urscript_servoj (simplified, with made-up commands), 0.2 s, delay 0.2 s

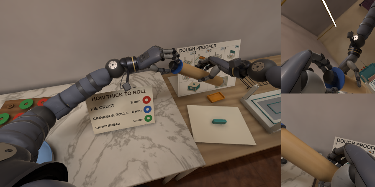R joints 97 39 -116 84 -45 14 173, 649 -80 240, -1 53 -85, 88 41 25, 41, tips 15 18 124, 21 74 125, 4 74 125, -13 75 122, -27 72 109. L joints 35 39 -38 104 -59 23 112, 572 44 317, 45 -75 -49, -19 46 -87, 42, tips 15 -18 125, 24 -75 125, 6 -75 125, -10 -40 66, -21 -39 59. Torso joints 812. Base. Camera 124 24 659, 61 20 -77, 31 -95 0
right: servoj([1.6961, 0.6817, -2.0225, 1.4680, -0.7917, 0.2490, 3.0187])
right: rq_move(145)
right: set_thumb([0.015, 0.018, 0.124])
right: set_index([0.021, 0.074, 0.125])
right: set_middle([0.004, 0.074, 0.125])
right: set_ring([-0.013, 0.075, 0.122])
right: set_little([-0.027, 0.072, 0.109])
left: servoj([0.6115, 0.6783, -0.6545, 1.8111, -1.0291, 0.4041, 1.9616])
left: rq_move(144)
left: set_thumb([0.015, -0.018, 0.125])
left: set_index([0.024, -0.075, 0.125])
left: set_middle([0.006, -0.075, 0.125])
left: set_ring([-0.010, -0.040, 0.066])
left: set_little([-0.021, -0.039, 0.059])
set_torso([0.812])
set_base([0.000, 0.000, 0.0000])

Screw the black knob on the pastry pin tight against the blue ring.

right: servoj([1.7024, 0.6840, -2.0272, 1.4736, -0.7927, 0.2470, 3.0227])
right: rq_move(184)
right: set_thumb([0.015, 0.061, 0.108])
right: set_index([0.020, 0.052, 0.119])
right: set_middle([0.005, 0.060, 0.120])
right: set_ring([-0.012, 0.069, 0.120])
right: set_little([-0.027, 0.069, 0.109])
left: servoj([0.8964, 0.8760, -1.1499, 1.9573, -0.9173, -0.1695, 2.3291])
left: set_index([0.024, -0.074, 0.125])
left: set_little([-0.021, -0.040, 0.059])
set_base([0.000, 0.000, -0.0004])
